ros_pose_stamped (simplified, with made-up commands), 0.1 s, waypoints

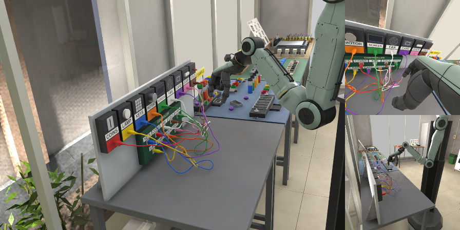R 269 -434 1105, 28 3 -96, 16 -99 1, 47, tips 20 11 149, 19 102 150, 8 52 90, -13 49 79. Base. Camera 825 767 1550, -26 -89 -36, -95 31 -8
pose: {position: {x: 0.2689, y: -0.4341, z: 1.1055}, orientation: {x: -0.987, y: -0.081, z: -0.140, w: 0.005}}
gripper: {position: 0.0469}
thumb: {thumb_x: 0.0197, thumb_y: 0.0110, thumb_z: 0.1485}
index: {index_x: 0.0194, index_y: 0.1019, index_z: 0.1500}
middle: {middle_x: 0.0083, middle_y: 0.0523, middle_z: 0.0896}
ring: {ring_x: -0.0134, ring_y: 0.0488, ring_z: 0.0793}
base: {forward: 0.0000, left: 0.0000, turn_left: 0.000}

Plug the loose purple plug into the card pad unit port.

pose: {position: {x: 0.2574, y: -0.3895, z: 1.1023}, orientation: {x: -0.974, y: -0.186, z: -0.129, w: 0.024}}
gripper: {position: 0.0466}
thumb: {thumb_x: 0.0202, thumb_y: 0.0108, thumb_z: 0.1481}
index: {index_x: 0.0196, index_y: 0.1019, index_z: 0.1496}
middle: {middle_x: 0.0083, middle_y: 0.0525, middle_z: 0.0891}
ring: {ring_x: -0.0134, ring_y: 0.0491, ring_z: 0.0780}
base: {forward: 0.0002, left: 0.0000, turn_left: 0.001}
